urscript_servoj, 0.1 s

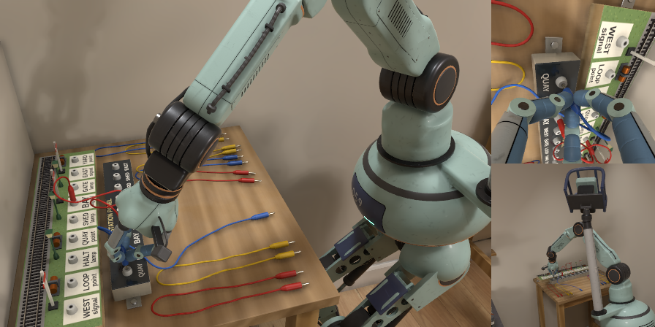R joints -23 31 90 -41 37 78, 586 168 80, 42 -18 -89, 80 -38 46, 5, tips 0 -9 145, 9 4 146, -12 5 147. Torso joints 193. Base. Camera 557 744 612, -24 -80 -55, -96 29 0
servoj([-0.4060, 0.5395, 1.5649, -0.7201, 0.6461, 1.3653])
rq_move(245)
set_thumb([0.000, -0.009, 0.145])
set_index([0.009, 0.004, 0.146])
set_middle([-0.012, 0.005, 0.147])
set_torso([0.193])
set_base([0.000, 0.000, 0.0000])

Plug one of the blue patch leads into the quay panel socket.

servoj([-0.4060, 0.5420, 1.5649, -0.7221, 0.6449, 1.3679])
rq_move(255)
set_thumb([0.000, -0.001, 0.141])
set_index([-0.005, -0.003, 0.138])
set_middle([0.003, -0.002, 0.139])
